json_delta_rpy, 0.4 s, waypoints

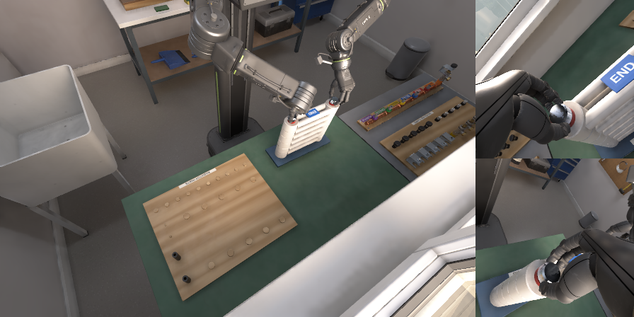R 497 -106 1032, 0 -1 -100, -55 84 -1, 23, tips 13 21 104, 20 57 105, 5 56 105, -8 34 53, -18 33 48. L 504 94 1031, -2 0 -100, -100 8 2, 23, tips 13 -22 104, 20 -58 105, 5 -57 105, -9 -34 53, -18 -33 48. Base. Camera 885 -583 1642, -46 29 -84, 51 86 2

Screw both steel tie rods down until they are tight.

{"right": {"position": {"x": -0.4, "y": -0.2, "z": 0.3}, "rotation": {"roll": 0.1, "pitch": -0.2, "yaw": -47.0}, "grip": 0.10, "thumb": {"thumb_x": 1.8, "thumb_y": 17.7, "thumb_z": -5.5}, "index": {"index_x": -2.0, "index_y": -10.0, "index_z": -3.0}, "middle": {"middle_x": 0.6, "middle_y": -9.8, "middle_z": -2.8}, "ring": {"ring_x": 0.0, "ring_y": 0.0, "ring_z": -2.6}, "little": {"little_x": 0.1, "little_y": 0.1, "little_z": -2.5}}, "left": {"position": {"x": -0.1, "y": 0.2, "z": 1.1}, "rotation": {"roll": -0.7, "pitch": -0.4, "yaw": -46.7}, "grip": 0.10, "thumb": {"thumb_x": 0.7, "thumb_y": -18.0, "thumb_z": -5.2}, "index": {"index_x": -1.0, "index_y": 10.5, "index_z": -3.0}, "middle": {"middle_x": 0.2, "middle_y": 9.6, "middle_z": -2.9}, "ring": {"ring_x": 0.0, "ring_y": 0.0, "ring_z": -2.5}, "little": {"little_x": 0.3, "little_y": 0.0, "little_z": -2.6}}}
